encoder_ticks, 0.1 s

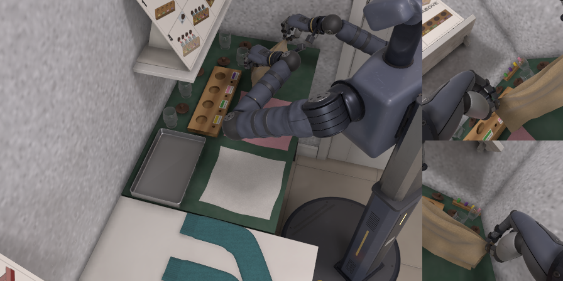R joints 27 29 -31 109 16 -56 27, 618 -141 168, 42 12 -90, 87 24 44, 2, tips 14 33 124, 21 46 124, 4 55 124, -13 48 122, -28 49 109. L joints 50 24 -72 111 -6 -92 78, 574 60 166, 43 7 -90, -89 -14 -43, 0, tips 17 -40 122, 21 -55 124, 4 -47 125, -13 -47 122, -28 -49 109. Torso joints 757. Base. Camera -433 904 1372, 52 -32 -79, -58 -82 -5
2358,2381,1695,3286,2229,1406,2353,2,14,33,124,21,46,124,4,55,124,-13,48,122,-28,49,109,2621,2323,1232,3310,1976,1000,2935,0,17,-40,122,21,-55,124,4,-47,125,-13,-47,122,-28,-49,109,757,0,0,2048

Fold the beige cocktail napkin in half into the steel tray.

2358,2379,1693,3285,2226,1405,2353,0,16,42,121,20,41,122,4,55,124,-13,47,122,-28,49,109,2621,2326,1233,3312,1977,1001,2935,0,16,-42,122,21,-55,123,4,-44,124,-13,-47,122,-27,-50,109,757,0,0,2095
